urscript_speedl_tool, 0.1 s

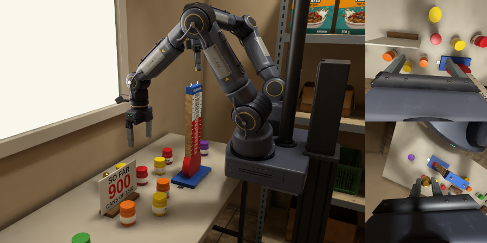R 68 153 1291, 11 99 1, 11 0 -99, 26. L -157 404 1061, 0 100 0, 46 0 89, 107. Base. Camera 626, 0 30 95, 100 -1 0

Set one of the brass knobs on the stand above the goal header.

speedl(in_tool([0.003, 0.008, 0.004, 0.00, 0.00, 0.00]), a=5) # right
rq_move(206) # right
speedl(in_tool([0.000, 0.000, 0.000, 0.00, 0.00, 0.00]), a=5) # left
rq_move(7) # left
set_base([0.000, 0.000, 0.00])
